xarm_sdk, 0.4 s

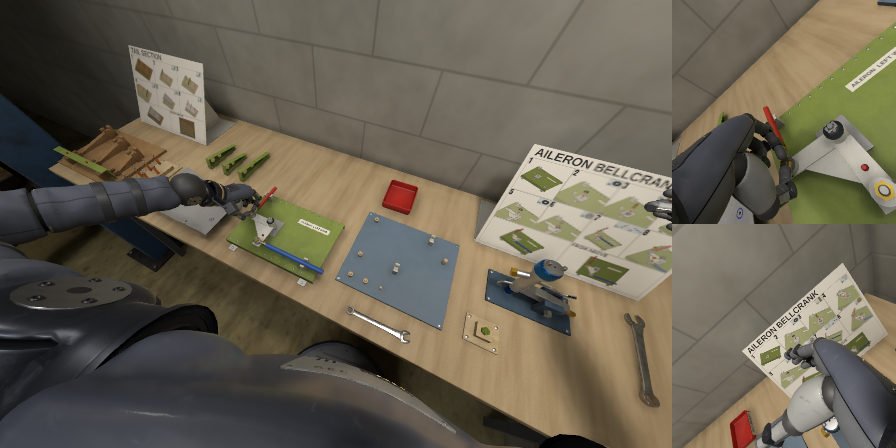R 462 -384 359, 58 69 -43, 63 -72 -29, 96, tips 15 -12 123, 21 106 124, 4 106 125, -13 107 122, -28 104 102. L 453 402 45, 0 0 -100, -98 22 0, 2, tips 18 -34 106, 19 -57 108, 7 -45 62, -10 -43 56, -22 -41 51. Base. Head 17 56. Camera 118 21 613, 54 16 -83, 29 -96 0
right.set_servo_cartesian([461.6, -383.6, 358.7, -145.8, -58.6, 11.3])
right.set_gripper_position(850)
right.move_thumb(14.9, -12.0, 123.1)
right.move_index(21.1, 105.6, 124.2)
right.move_middle(3.9, 106.3, 125.3)
right.move_ring(-12.5, 106.7, 121.6)
right.move_little(-28.2, 104.4, 102.2)
left.set_servo_cartesian([452.6, 402.0, 45.0, 179.7, 0.0, -102.8])
left.set_gripper_position(21)
left.move_thumb(17.6, -33.9, 106.3)
left.move_index(19.2, -57.5, 107.9)
left.move_middle(6.6, -45.0, 62.3)
left.move_ring(-10.1, -43.3, 55.7)
left.move_little(-21.9, -41.5, 50.8)
base.move(0.0, 0.0, 0.0)
head.move(16.8, 55.7)

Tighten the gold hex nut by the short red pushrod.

right.set_servo_cartesian([461.7, -383.9, 358.7, -145.8, -58.6, 11.3])
left.set_servo_cartesian([452.7, 402.0, 43.9, 179.7, -0.1, -126.3])
left.set_gripper_position(0)
left.move_thumb(18.7, -42.9, 102.0)
left.move_index(20.6, -48.2, 102.8)
left.move_middle(6.6, -44.3, 63.1)
left.move_ring(-10.2, -43.6, 55.4)
left.move_little(-21.5, -41.5, 50.9)
base.move(0.2, 0.0, 0.0)
